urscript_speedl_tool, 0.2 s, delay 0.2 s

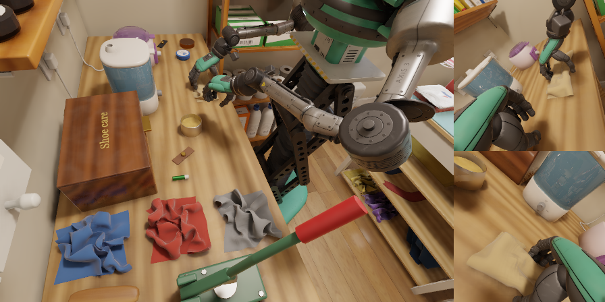R -39 596 841, 0 100 0, -94 0 -34, 69, tips 15 5 124, 21 89 125, 4 89 125, -13 87 121, -27 91 109. L 19 513 640, -18 97 16, 72 24 -65, 24, tips 15 -27 125, 21 -67 126, 4 -67 125, -13 -67 122, -27 -69 109. Base. Camera 614, 7 78 63, 100 -10 0

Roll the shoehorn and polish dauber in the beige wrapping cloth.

speedl(in_tool([0.000, -0.009, 0.001, 0.00, 0.00, 0.00]), a=5) # right
rq_move(113) # right
set_thumb([0.000, 0.016, 0.000]) # right
set_index([0.000, -0.015, 0.000]) # right
set_middle([0.000, -0.014, 0.000]) # right
set_ring([0.000, -0.016, 0.000]) # right
set_little([0.000, -0.018, 0.000]) # right
speedl(in_tool([0.000, 0.000, 0.000, 0.00, 0.00, 0.00]), a=5) # left
rq_move(191) # left
set_thumb([0.000, 0.000, 0.000]) # left
set_index([0.000, 0.000, 0.000]) # left
set_middle([0.000, 0.000, 0.000]) # left
set_ring([0.000, 0.000, 0.000]) # left
set_little([0.000, 0.000, 0.000]) # left
set_base([0.000, 0.000, 0.00])
